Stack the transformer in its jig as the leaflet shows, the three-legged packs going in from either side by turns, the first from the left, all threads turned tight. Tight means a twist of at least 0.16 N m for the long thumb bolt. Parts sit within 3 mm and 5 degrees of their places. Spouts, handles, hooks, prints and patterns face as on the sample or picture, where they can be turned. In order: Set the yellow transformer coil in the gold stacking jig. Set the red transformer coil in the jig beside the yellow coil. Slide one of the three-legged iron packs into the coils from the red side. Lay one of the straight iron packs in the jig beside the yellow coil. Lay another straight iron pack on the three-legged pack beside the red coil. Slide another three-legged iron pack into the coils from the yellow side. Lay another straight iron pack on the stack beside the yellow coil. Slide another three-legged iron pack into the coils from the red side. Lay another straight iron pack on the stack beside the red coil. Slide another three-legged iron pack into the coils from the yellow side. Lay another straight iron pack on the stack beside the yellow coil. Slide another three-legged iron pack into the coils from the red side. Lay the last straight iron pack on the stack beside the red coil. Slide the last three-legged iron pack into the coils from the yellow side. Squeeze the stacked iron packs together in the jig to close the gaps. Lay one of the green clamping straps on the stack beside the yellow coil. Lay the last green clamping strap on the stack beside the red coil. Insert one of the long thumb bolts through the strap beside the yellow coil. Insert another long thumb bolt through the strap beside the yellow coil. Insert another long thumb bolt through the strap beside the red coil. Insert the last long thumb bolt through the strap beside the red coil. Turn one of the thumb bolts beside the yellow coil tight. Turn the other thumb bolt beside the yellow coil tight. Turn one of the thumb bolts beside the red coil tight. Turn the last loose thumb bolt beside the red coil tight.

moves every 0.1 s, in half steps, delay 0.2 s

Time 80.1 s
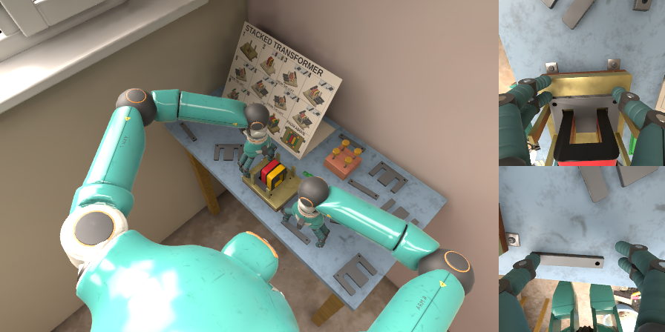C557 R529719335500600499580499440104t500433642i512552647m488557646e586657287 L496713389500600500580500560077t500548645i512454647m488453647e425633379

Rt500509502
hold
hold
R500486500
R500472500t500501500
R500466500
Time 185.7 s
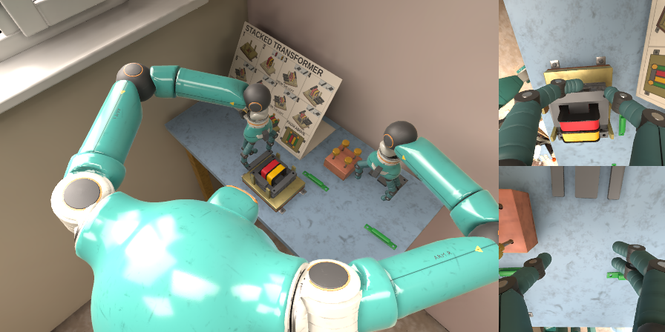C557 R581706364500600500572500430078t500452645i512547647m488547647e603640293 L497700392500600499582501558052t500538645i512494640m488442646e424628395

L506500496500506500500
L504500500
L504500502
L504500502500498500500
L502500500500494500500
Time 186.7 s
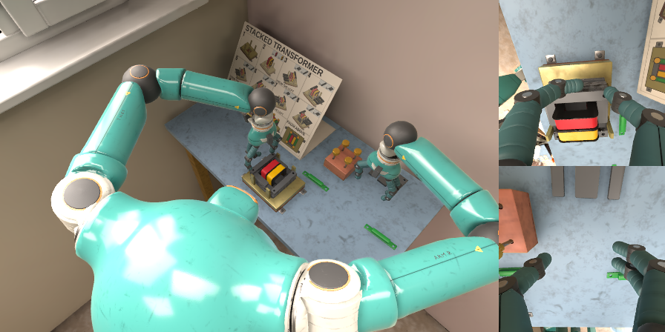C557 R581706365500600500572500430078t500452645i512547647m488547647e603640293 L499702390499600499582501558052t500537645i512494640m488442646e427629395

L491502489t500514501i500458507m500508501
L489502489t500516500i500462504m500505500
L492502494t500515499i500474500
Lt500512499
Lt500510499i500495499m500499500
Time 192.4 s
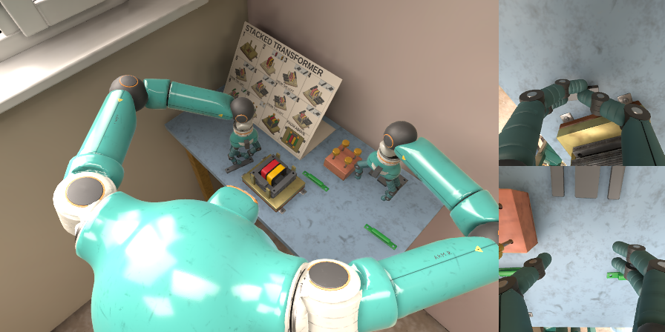C557 R581706364500600500572500430078t500452645i512547647m488547647e603640293 L484720401498600500596502529000t500502635i512498640m488478643e415638396

Lt500520509
hold
Lt500507503m500498502
Lt500506502m500499501
L500500500t500506502
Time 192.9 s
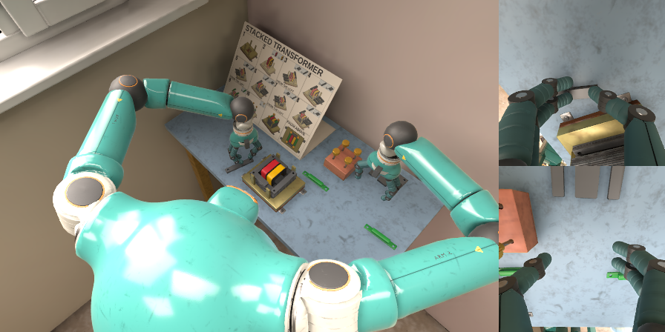C557 R581706364500600500572500430078t500452645i512547647m488547647e603640293 L485719401498600500596501529021t500518644i512480646m488480646e415637396

Lt500506502
hold
hold
hold
Lt500509500i500494500m500495500
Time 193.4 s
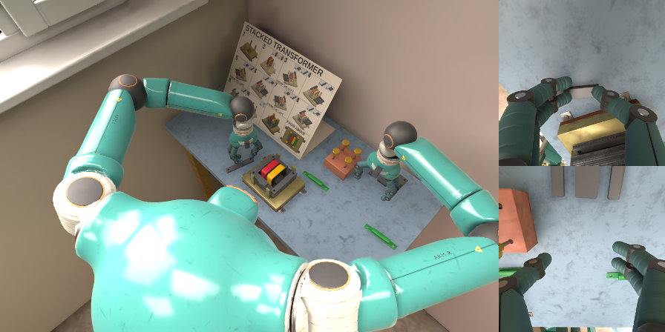C557 R581706364500600500572500430078t500452645i512547647m488547647e603640293 L485719401498600500596501529025t500522646i512480647m488480647e415637396

L500504500t500519499i500486500m500486500
Lt500530498i500478500m500478500
Lt500537496i500474500m500474500
Lt500535495i500478500m500478500
Lt500514498m500482499
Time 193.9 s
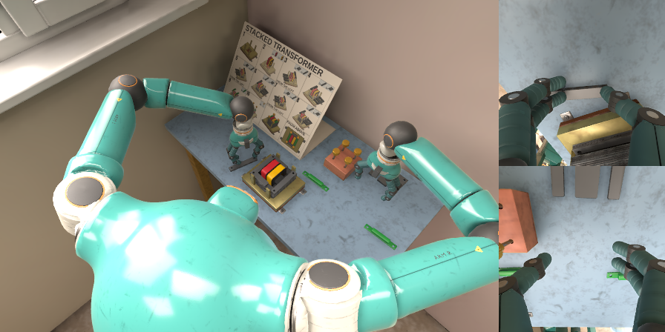C557 R581706364500600500572500430078t500452645i512547647m488547647e603640293 L485719401498600500596501529052t500538645i512469647m488469647e415637396

Lt500496502m500487499
Lt500488504m500494499
Lt500490503m500501500
Lt500495501
hold
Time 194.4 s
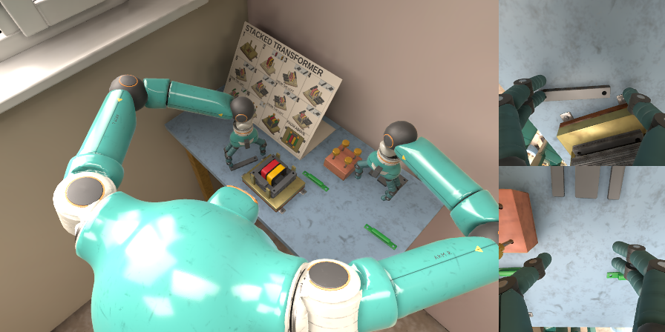C557 R581706364500600500572500430078t500452645i512547647m488547647e603640293 L484719401498600500596502529097t500559644i512447647m488443646e415637396

hold
L500488500
L500476500
L500470500
L500472500
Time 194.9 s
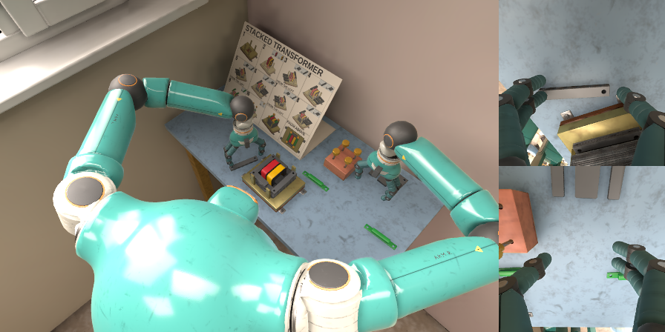C557 R582706365500600500572500430078t500452645i512547647m488547647e603640293 L485716401498600500596502529091t500554646i512447647m488446647e415636396

L500482502
hold
hold
hold
L486498497500498498500
L476498495498496498500
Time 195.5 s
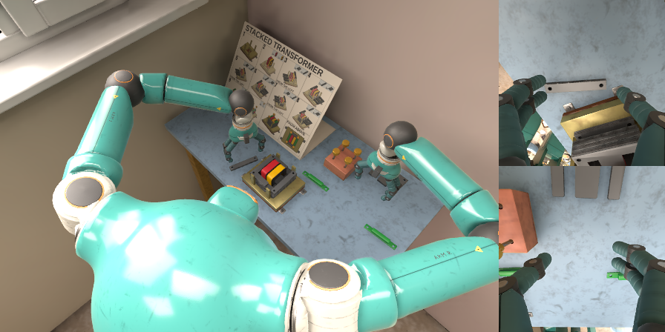C557 R582706364500600500572500430078t500452645i512547647m488547647e603640293 L484713401498600500596502529091t500554646i512447647m488446647e414634396

L482500495
L494500498
hold
L500500500
L500504500
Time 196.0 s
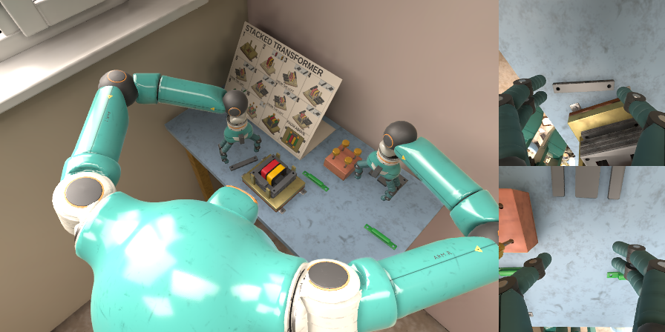C557 R582706364500600500572500430078t500452645i512547647m488547647e603640293 L481712401499600499595501531091t500554646i512447647m488446647e410633396

L500520498502500500500
L502538498502502502500
L502538498
L502528500
L500514500
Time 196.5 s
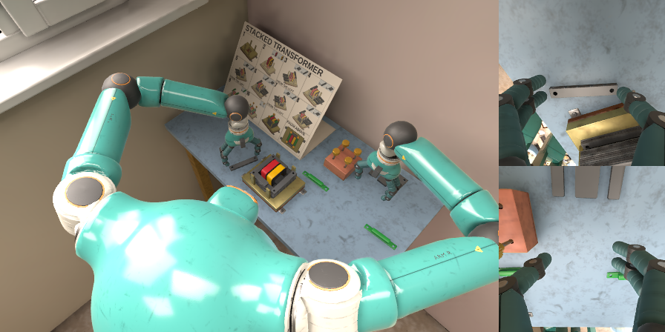C557 R582706364500600500572500430078t500452645i512547647m488547647e603640293 L481718400498600500595502530091t500554646i512447647m488446647e412637396

hold
L498504500500500500500t500499500i500502500m500502500
Lt500493501i500507500m500507500
Lt500480500i500516500m500516500
Lt500467496i500526498m500527498
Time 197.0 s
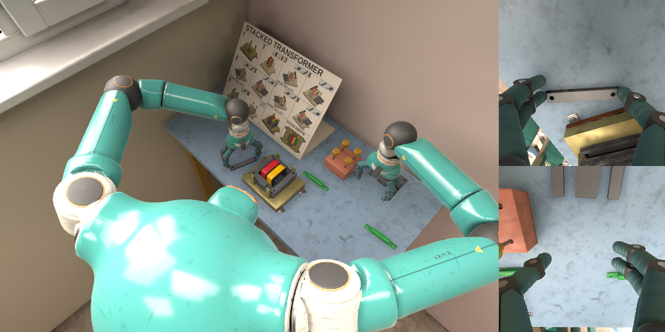C557 R581706364500600500572500430078t500452645i512547647m488547647e603640293 L482720400499600501595501530090t500554645i512448647m488447647e412638396

Lt500464493i500526496m500530497
Li500518497
Lt500470494
Li500502500
hold
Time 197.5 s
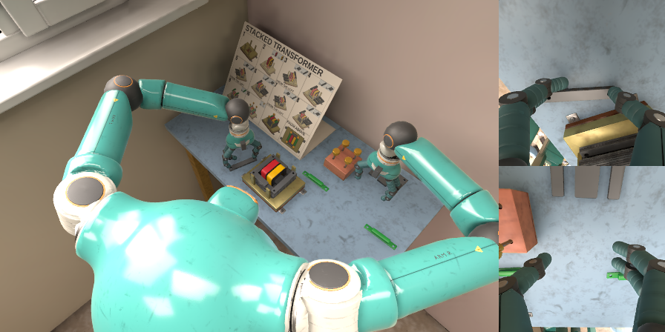C557 R582706364500600500572500430078t500452645i512547647m488547647e603640293 L482720401499600501595501530063t500542645i512477644m488446646e412638396

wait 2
L498500498
L498490498
L500476498500498500500
L516456493500490500500
L533444484500482500500
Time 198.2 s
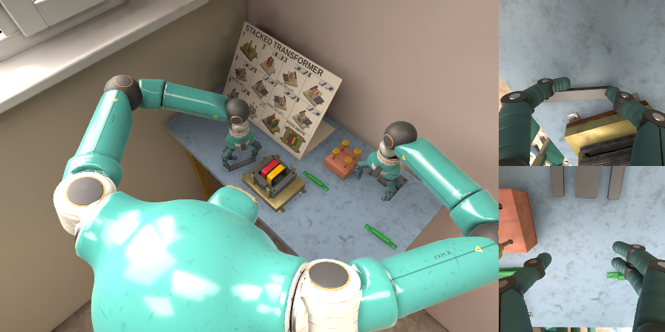C557 R581706365500600500572500430078t500452645i512547647m488547647e603640293 L481718400499600500595501530061t500540645i512478644m488444646e411636396

L552438471498474500500
L560440465498466500500
L556450469498468500500
L541464476498476500500
L521480487
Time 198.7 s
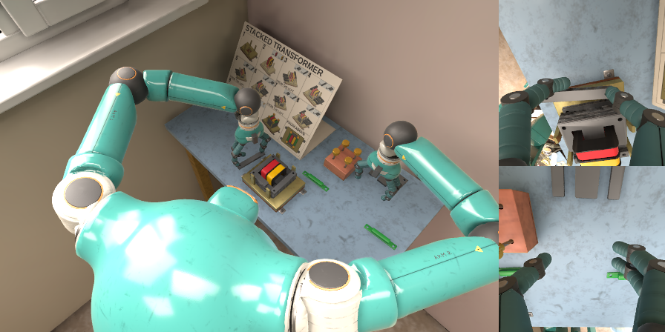C557 R582706365500600500572500430078t500452645i512547647m488547647e603640293 L492705395499600500588501548061t500539645i512478644m488444646e419631396

hold
L500500500
hold
L500502500
L504508496500502498500
L507514490500506498500
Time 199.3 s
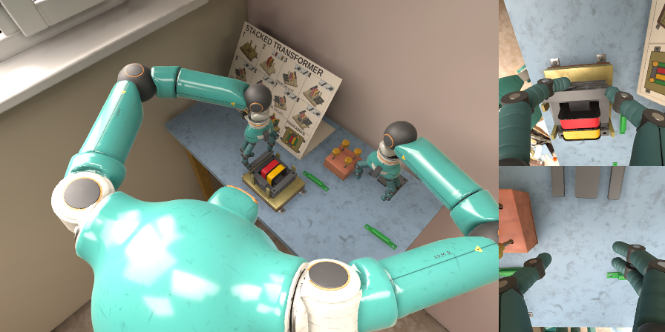C557 R581706365500600500572500430078t500452645i512547647m488547647e603640293 L497699391500600499582501557061t500539645i512478644m488444646e424629395

L506510492500506500500
L506504496500506500500
L506500500
L504500502500500500500
L504500500500494500500
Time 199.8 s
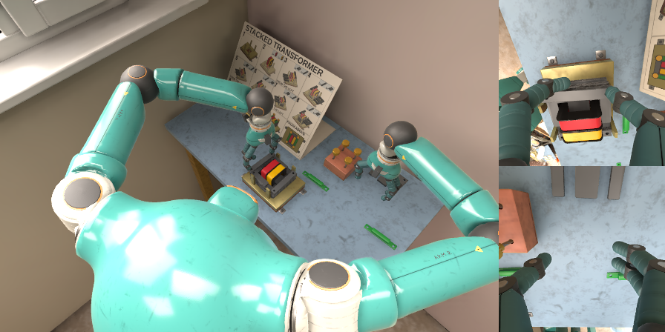C557 R582706365500600500572500430078t500452645i512547647m488547647e603640293 L499702390500600499585500553061t500539645i512478644m488444646e426630395

L502500498500490500500
L500502498500492500500
L498504498t500477495i500499501m500535498
L494502498t500486498i500493502m500529499
L492502496t500502500i500480503m500515500e496492500
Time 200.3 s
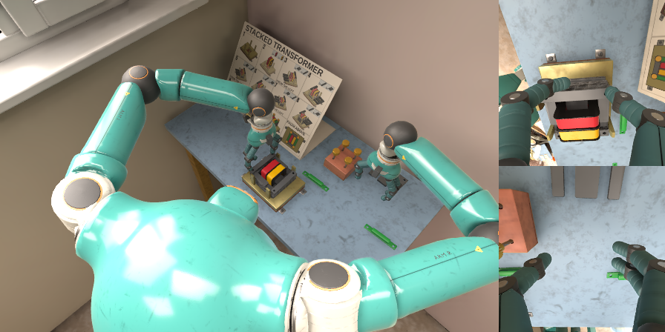C557 R582706364500600500572500430078t500452645i512547647m488547647e603640293 L499702390500600499582500557061t500539645i512478644m488443646e426630395

L492502494t500513500i500472502m500505500
L492502492t500515500i500476501m500503500
Lt500514500
Lt500512499
Lt500509499
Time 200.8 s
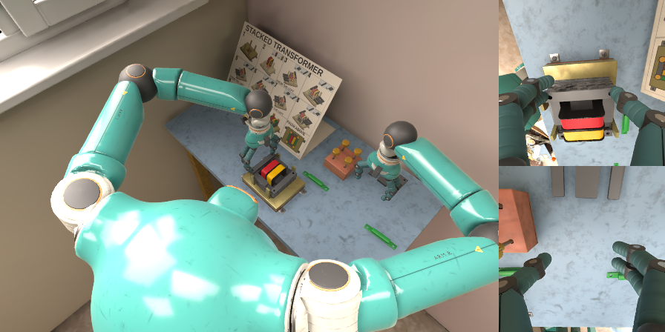C557 R581706364500600500572500430078t500452645i512547647m488547647e603640293 L498702388501600499582500558082t500549646i512451647m488448646e424629395

Lt500508499
Lt500501500
Lt500496501
R502500500500502500500 L500500500t500495501m500500501
R516502505498508498500t500504500i500497500m500497500 L498492504
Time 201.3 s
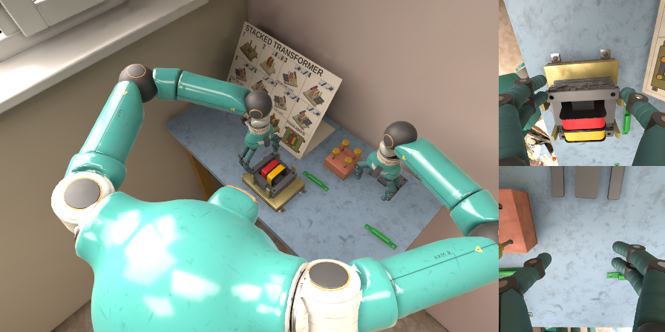C557 R582706364500600500572500430078t500452645i512547647m488547647e603640293 L498702388500600499582500558094t500559645i512448647m488448646e425629395

R533504510496516496500t500500501i500500499m500500499 L495484510500502500500t500497500
R551506515492526494500t500503500i500497500m500497500 L499486524500506500500
R567508520490534493500t500499500i500501500m500501500 L504494538500510500500t500496500i500503500m500503500
R573510522490538493500 L502506542500514500500t500501500i500499500m500499500
R571512520490538493500m500501500 L494514540502516500500t500501500i500499500m500500499
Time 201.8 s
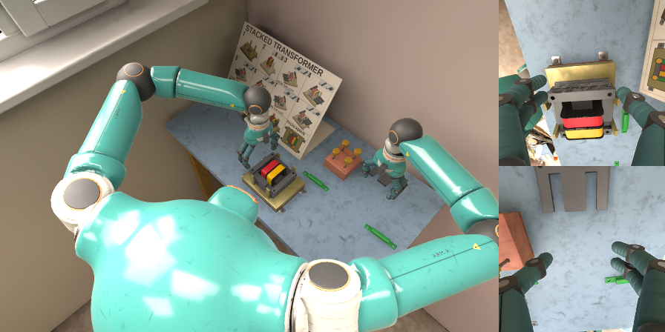C557 R590707367503600496560495420075t500454646i512545647m488545646e601641297 L497700392500600499583501555089t500554645i512448647m488447647e424628395

R557510517492530494500 L480520533502516500500t500501500
R539508512494520496500 L467520524502516500500
R520504507496510498500 L455522513502516498500
R508500502 L454522505500516498500
R500500500500500498500 L470514500500510500500
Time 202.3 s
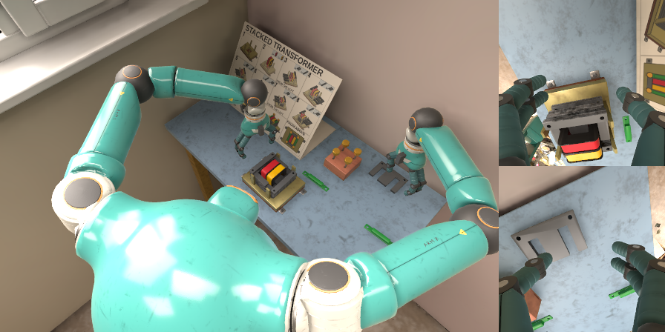C557 R605710371504599488537487408076t500453646i512546647m488546647e598642304 L494703400500600500590500544089t500554646i512447647m488448646e421630396

hold
hold
hold
R502516500
R504530500
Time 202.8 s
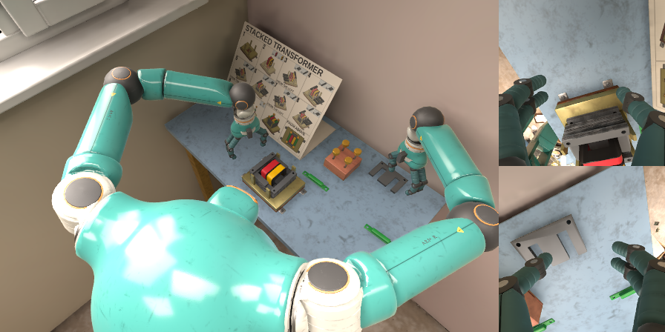C557 R606710371505599487535486407076t500453646i512546647m488546647e598642304 L487706401500600500593500537089t500554645i512447647m488448646e414631396

R504532498
R504524498
R502518498 L500500500
R498512500
R492506496
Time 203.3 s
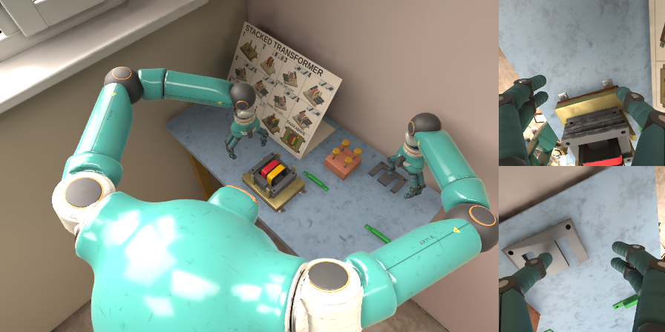C557 R607716371505599487535486407076t500453646i512546647m488546647e597646305 L487706401500600500593500537089t500554645i512447647m488448646e415631396

R487506489
R483504483
R481504481
R481504483
R481504483
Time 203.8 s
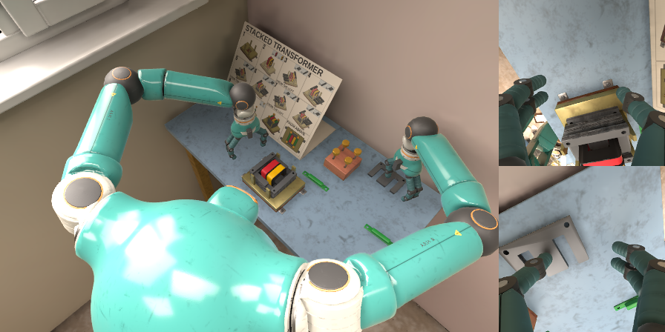C557 R604717369505599488535487407076t500453645i512546647m488546647e598645303 L487706401500600500593500537089t500554645i512447647m488448646e415631396

R481504481
R481504483
R489504487
R496504494
hold
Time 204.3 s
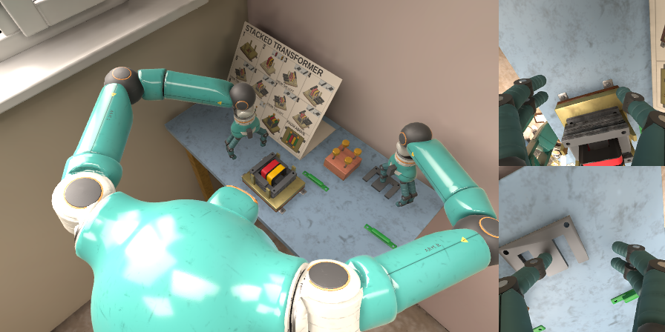C557 R599717365505599488535487407076t500453645i512546647m488546647e600645298 L487706401500600500593500537089t500554645i512447647m488448646e415631396

hold
R500490498
R500476500498498500500t500496501i500504500m500504500
R499472512502488502500t500493500i500508500m500508500
R497480526506476504500i500507500m500507500
R496490540512462507500
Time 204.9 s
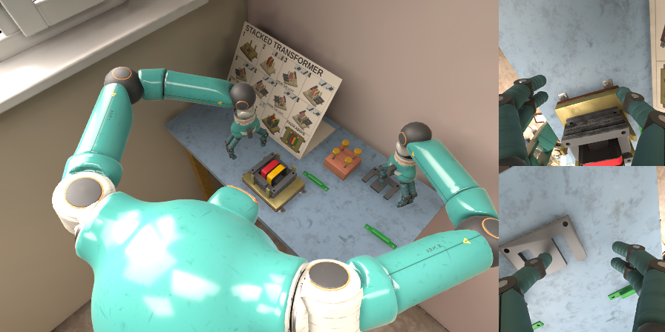C557 R599714365505599488537487408080t500451646i512547647m488547647e601643298 L487706401500600500593500537089t500554645i512447647m488448646e414631396

R495496548514452507500
R495498544512456507500
R496500534508466506500
R499500518504482504500
R500500506
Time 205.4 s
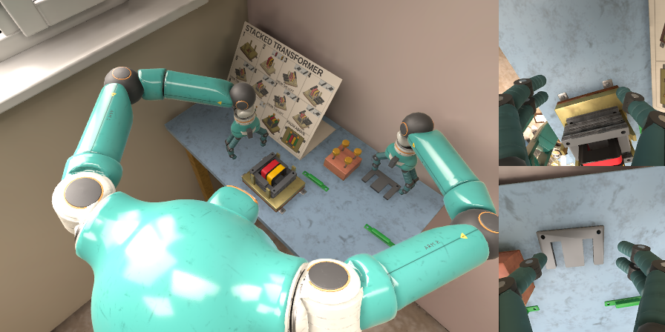C557 R598712375502600498566497425090t500446645i512553647m488553647e599644302 L487706401500600500593500537089t500554645i512447647m488448646e414631396

hold
hold
R504520502500500498500
R506536504
R504538502500498500500
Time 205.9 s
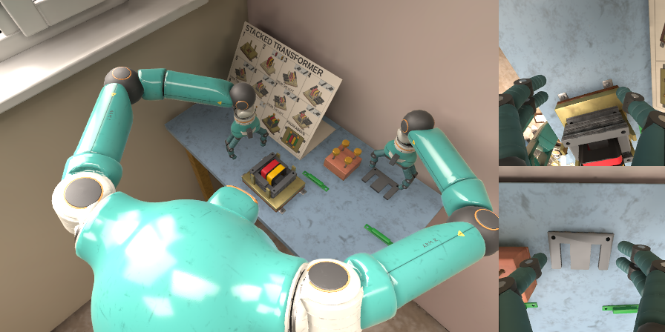C557 R598712377501600500571499430090t500446645i512553647m488553647e599644303 L487706401500600500593500537089t500554645i512447647m488448646e414631396

R504526500
R500514500
hold
hold
Rt500507500i500496500m500496500
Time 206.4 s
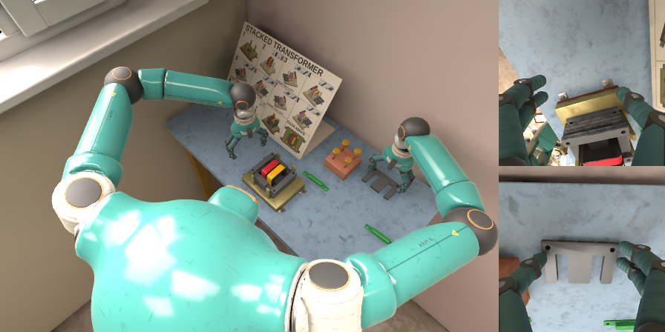C557 R599719378501600500572499431090t500446645i512553647m488553647e597648304 L487706401500600500593500537089t500554645i512447647m488448646e415631396

Rt500508500m500495500
Ri500495500
Rt500504500i500495500m500495500
Rt500501500i500495500m500495500
Rt500497500i500495500m500495500
Ri500495500m500495500
Ri500500501m500495500
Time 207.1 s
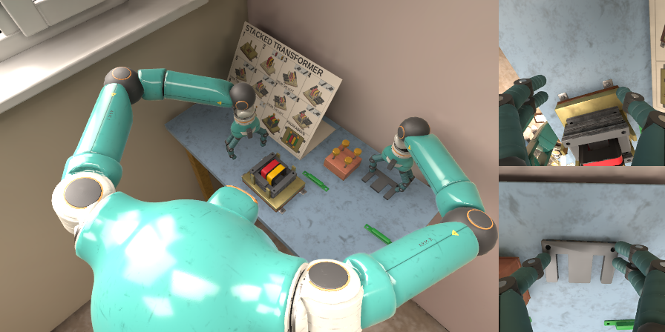C557 R598719378501600500572499431081t500451645i512549646m488548646e597648304 L487706401500600500593500537089t500554645i512447647m488448646e415631396

Ri500501500m500495500
Rt500507500i500495500
Rt500522499i500485499m500485499
Rt500535495i500475497m500476497
Rt500539493i500471496m500472496
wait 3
R500498500m500471495
R500484500
R498466498502502500500
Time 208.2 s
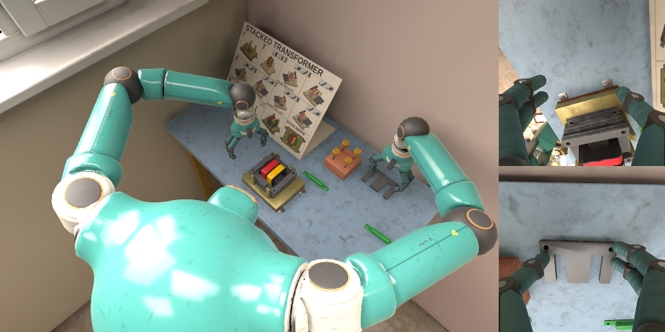C557 R598719378501600499572499431080t500449645i512547647m488545647e597648304 L487706401500600500593500537089t500554645i512447647m488448646e415631396

R479446489502514500500
R457436478500528500500
R438432468498540500500
R426434462498546500500
R420444461500550502500
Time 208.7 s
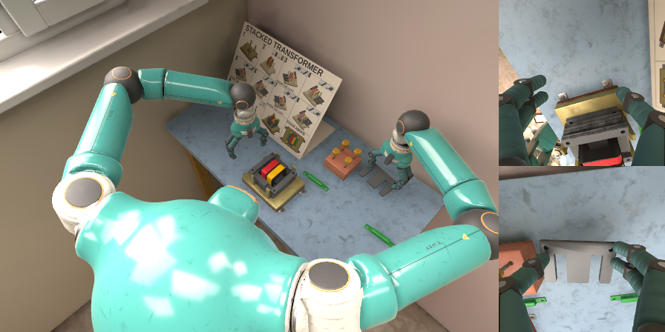C557 R592707374502600500561499421080t500449645i512547647m488545647e600643301 L487706401500600500593500537089t500554645i512447647m488448646e414631396

R422458465500550502500
R433476472498542502500
R445490479498534502500
R441498481500536502500
R433500480500540502500
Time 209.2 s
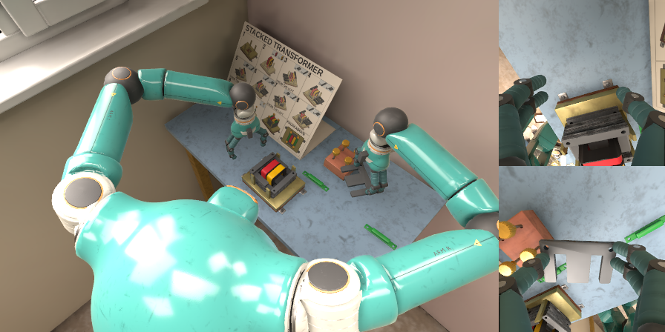C557 R571696365501600499520499402080t500449645i512547647m488545647e602637297 L487706401500600500593500537089t500554645i512447647m488448646e414631396

R437500484500538500500
R443500489498534500500
R439500488498536502500
R431500488500542502500
R430500490500540502500e484508535
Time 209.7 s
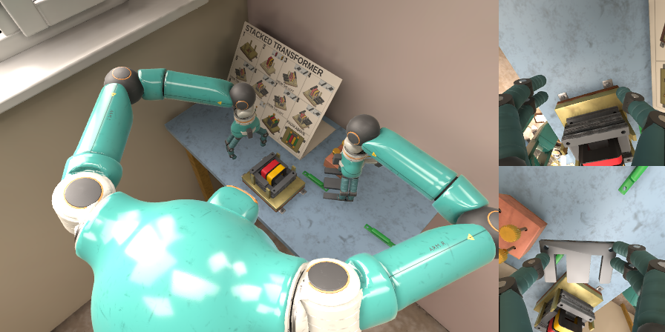C557 R554696361500600499485499401080t500449645i512547647m488545647e599640302 L487706401500600500593500537089t500554645i512447647m488448646e415631396

R436500492500536502500e482506535
R438500494500536500500
R438500496500536500500
R442502497500534502500
R448502499500530500500
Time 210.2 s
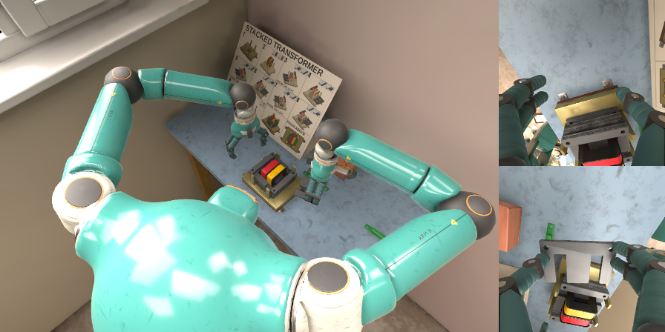C557 R536697359500600500451500413080t500449645i512547647m488545647e594643312 L487706401500600500593500537089t500554645i512447647m488448646e414631396

R450504499500528500500
R454506501500524500500
R472504500500514502500
hold
hold
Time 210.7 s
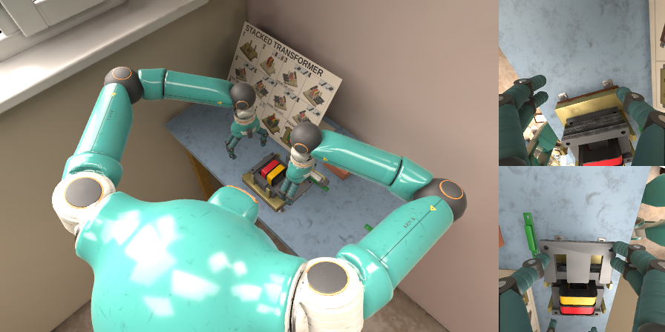C557 R523698359499600500433500426080t500449645i512547647m488545647e588646321 L487706401500600500593500537089t500554645i512447647m488448646e415631396

R502498500500500500500
R500500502
R496508504
R492516508500500498500
R487512513
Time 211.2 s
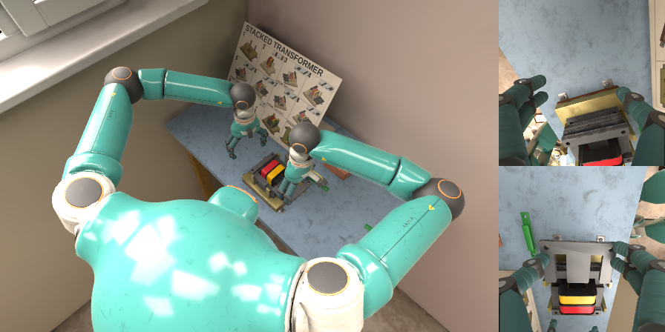C557 R523699359499600500432499426080t500449645i512547647m488545647e588647321 L487706401500600500593500537089t500554645i512447647m488448646e414631396

R483502519
R481498519
R481498519
R485498517
R487500513
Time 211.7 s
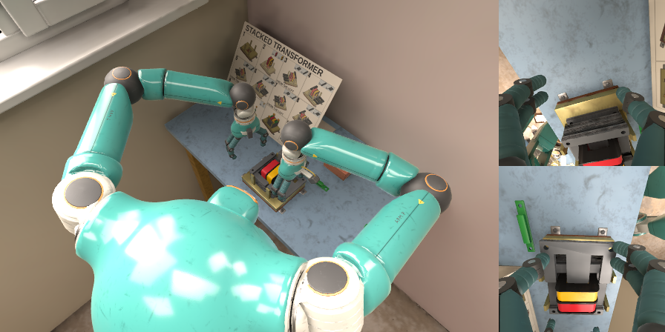C557 R519701364500600500432500426080t500449645i512547647m488545647e583648326 L487706401500600500593500537089t500554645i512447647m488448646e415631396

R494500508t500529497i500479498m500479498
Rt500512500i500493500m500494500
Rt500500501i500503500m500505500
Rt500498500i500504500m500506500
Rt500497500i500505500m500507500
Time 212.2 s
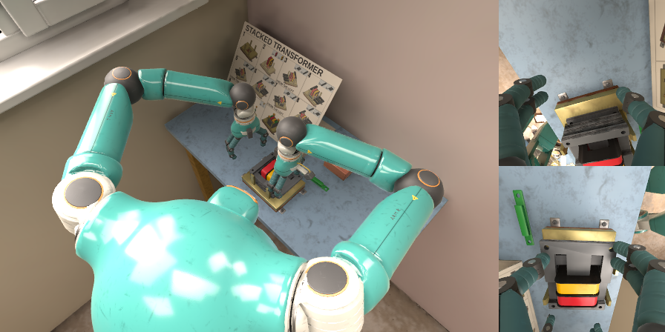C557 R517701366500600500432500426080t500450645i512547647m488546647e581649327 L487706401500600500593500537089t500554645i512447647m488448646e415631396

Rt500497500i500503500m500504500
Rt500499500m500501500
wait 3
R500498500
R500496500
hold
